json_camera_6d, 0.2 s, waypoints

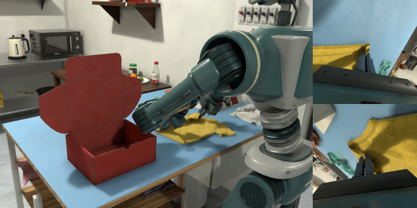R 218 57 1472, -46 61 65, 28 79 -55, 4. L 33 106 1328, -48 58 66, -52 -79 32, 3. Base. Camera 570, 3 -94 -33
{"right": {"position": [0.218, 0.057, 1.472], "rotation": [0.847, 0.070, 0.527, 0.276, 0.791, -0.547], "gripper": 0.004}, "left": {"position": [0.033, 0.106, 1.328], "rotation": [-0.709, 0.187, -0.680, -0.518, -0.793, 0.321], "gripper": 0.003}, "base": [0.000, 0.000, 0.000]}

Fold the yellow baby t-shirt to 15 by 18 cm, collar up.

{"right": {"position": [0.210, 0.055, 1.478], "rotation": [0.845, 0.063, 0.531, 0.282, 0.791, -0.543], "gripper": 0.000}, "left": {"position": [0.033, 0.106, 1.328], "rotation": [-0.709, 0.187, -0.680, -0.517, -0.793, 0.321], "gripper": 0.000}, "base": [0.000, 0.000, 0.000]}
